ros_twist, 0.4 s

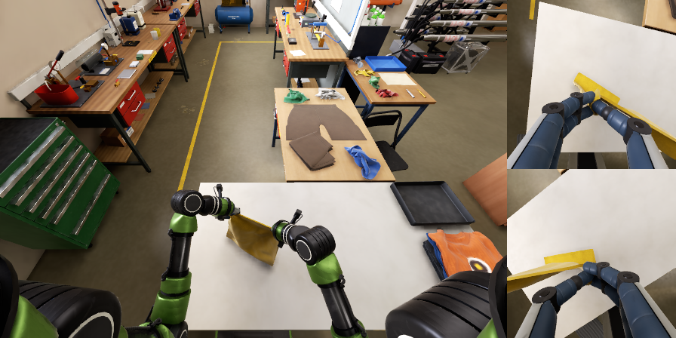R 352 -112 338, 26 -10 -96, -50 -87 -4, 0, tips 0 -6 142, 12 -3 143, -12 2 145. L 440 97 337, 26 -11 -96, 4 -99 12, 0, tips 0 9 144, 12 -3 147, -12 -3 146. Base. Head 0 52. Camera 107 0 1041, 62 0 -78, 0 -100 0

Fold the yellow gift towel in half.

right_twist: {linear: {x: -0.106, y: 0.042, z: -0.091}, angular: {x: 0.04, y: 0.11, z: 0.00}}
right_gripper: {position: 0.000}
right_thumb: {thumb_x: 0.000, thumb_y: 0.000, thumb_z: 0.000}
right_index: {index_x: 0.000, index_y: 0.000, index_z: 0.000}
right_middle: {middle_x: 0.000, middle_y: 0.000, middle_z: 0.000}
left_twist: {linear: {x: -0.105, y: 0.043, z: -0.089}, angular: {x: 0.05, y: 0.11, z: 0.00}}
left_gripper: {position: 0.000}
left_thumb: {thumb_x: 0.000, thumb_y: 0.000, thumb_z: 0.000}
left_index: {index_x: 0.000, index_y: 0.000, index_z: 0.000}
left_middle: {middle_x: 0.000, middle_y: 0.000, middle_z: 0.000}
cmd_vel: {linear: {x: 0.000, y: 0.000}, angular: {z: 0.000}}
head: {pan: 0.00, tilt: 0.00}
